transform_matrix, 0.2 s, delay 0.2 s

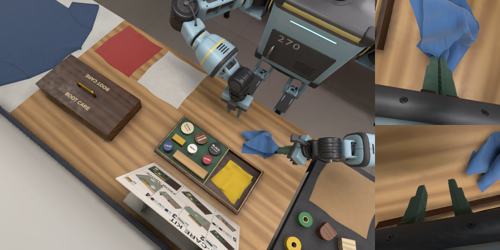R 401 -88 100, -1 14 -99, -1 99 14, 35. L 421 159 64, 1 -46 -89, -100 2 -2, 2. Base. Camera 926 -31 969, -37 -19 -91, -56 82 6
right matrix: -1.000 -0.009 -0.005 0.401 -0.010 0.991 0.137 -0.088 0.004 0.137 -0.991 0.100; gripper: 0.035
left matrix: -0.029 -1.000 0.006 0.421 -0.887 0.023 -0.461 0.159 0.461 -0.019 -0.887 0.064; gripper: 0.002
base: 0.000 0.000 0.000

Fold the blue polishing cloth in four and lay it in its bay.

left matrix: -0.029 -1.000 0.006 0.413 -0.887 0.023 -0.461 0.154 0.460 -0.019 -0.887 0.085; gripper: 0.005
